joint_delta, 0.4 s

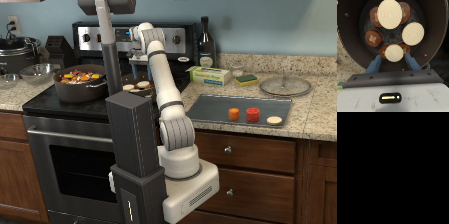R joints -58 42 63 0 75 38, 408 561 105, 0 -1 -100, -35 94 0, 69. Torso joints 461. Base. Camera -996 -1084 923, 62 66 -43, 69 -71 -10

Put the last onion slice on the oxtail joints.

R556383649500468505500 B500500500
